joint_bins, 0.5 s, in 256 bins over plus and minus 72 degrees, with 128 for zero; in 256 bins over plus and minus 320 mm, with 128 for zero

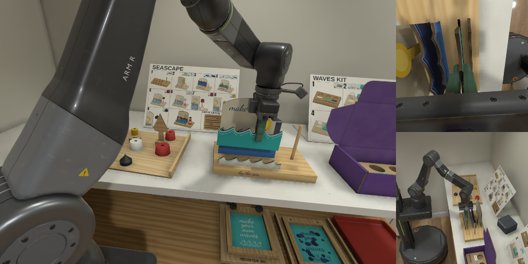R joints 35 38 75 0 67 -126, 465 -360 122, 0 1 -100, -100 -1 0, 5. Torso joints 442. Base. Camera -99 -218 377, 91 7 -41, 10 -99 5

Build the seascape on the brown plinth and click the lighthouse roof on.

130 134 130 128 120 126 0 128 128 128 128
